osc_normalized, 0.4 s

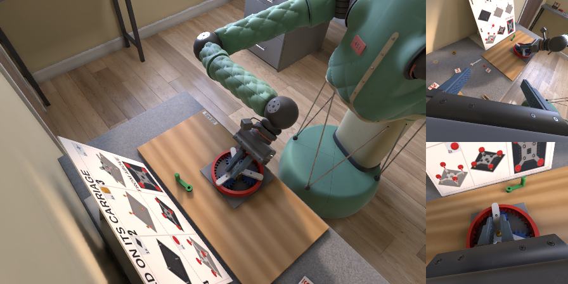R 716 199 52, 75 23 -62, 29 -96 0, 15. L 521 604 252, 62 -53 -57, -65 -76 0, 110. Camera 913 569 757, -21 -55 -81, -93 36 -1

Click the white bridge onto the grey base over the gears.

[0.003, 0.002, 0.056, 0.000, 0.000, 0.000, 1.00, 0.007, 0.003, -0.006, 0.000, 0.000, 0.000, -1.00]
